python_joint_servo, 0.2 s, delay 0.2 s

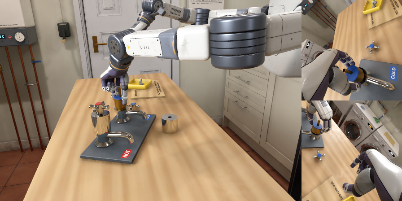R joints 89 33 -77 84 81 -66 11, 649 -84 202, 0 0 -100, 76 65 0, 30, tips 15 15 124, 15 77 125, 6 44 74, -10 40 66, -22 39 60. L joints 86 44 -91 81 98 -51 -18, 649 181 95, 0 1 -100, -63 77 1, 46, tips 16 -16 125, 24 -77 125, 6 -77 126, -10 -41 62, -22 -40 57. Torso joints 711. Base. Camera 412 912 368, 17 -92 -35, -99 -16 -4
right.servo_j([1.554, 0.573, -1.347, 1.464, 1.416, -1.147, 0.199])
right.gripper.move(0.030)
right.move_thumb(0.015, 0.015, 0.124)
right.move_index(0.015, 0.077, 0.125)
right.move_middle(0.006, 0.044, 0.074)
right.move_ring(-0.010, 0.040, 0.066)
right.move_little(-0.022, 0.039, 0.060)
left.servo_j([1.506, 0.766, -1.588, 1.411, 1.713, -0.885, -0.308])
left.gripper.move(0.046)
left.move_thumb(0.016, -0.016, 0.125)
left.move_index(0.024, -0.077, 0.125)
left.move_middle(0.006, -0.077, 0.126)
left.move_ring(-0.010, -0.041, 0.062)
left.move_little(-0.022, -0.040, 0.057)
torso.move(0.711)
base.move(0.000, 0.000, 0.000)

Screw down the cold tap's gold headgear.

right.servo_j([1.554, 0.573, -1.347, 1.463, 1.416, -1.147, 0.197])
right.move_little(-0.021, 0.039, 0.060)
left.servo_j([1.585, 0.764, -1.710, 1.626, 1.120, -0.948, 0.808])
left.move_thumb(0.015, -0.016, 0.125)
left.move_index(0.024, -0.078, 0.125)
left.move_ring(-0.010, -0.041, 0.064)
left.move_little(-0.021, -0.040, 0.059)
